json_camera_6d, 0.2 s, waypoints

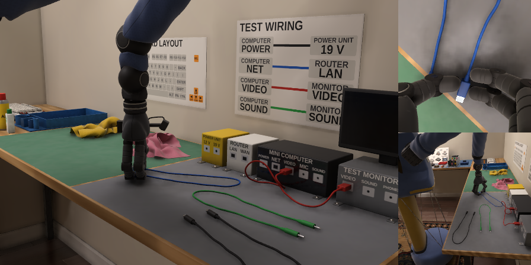R -163 116 1121, 1 96 28, -6 28 -96, 12, tips 0 -18 156, 15 17 158, -15 17 158. Base. Camera 345, 1 -98 -20
{"arm": {"position": [-0.163, 0.116, 1.121], "rotation": [0.998, 0.010, -0.059, -0.059, 0.281, -0.958], "gripper": 0.012, "thumb": [0.000, -0.018, 0.156], "index": [0.015, 0.017, 0.158], "middle": [-0.015, 0.017, 0.158]}, "base": [0.000, 0.000, 0.000]}

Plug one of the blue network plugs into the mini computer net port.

{"arm": {"position": [-0.163, 0.116, 1.122], "rotation": [0.998, 0.009, -0.059, -0.059, 0.280, -0.958], "gripper": 0.009, "thumb": [0.000, -0.016, 0.159], "index": [0.015, 0.014, 0.160], "middle": [-0.015, 0.014, 0.160]}, "base": [0.000, 0.000, 0.001]}
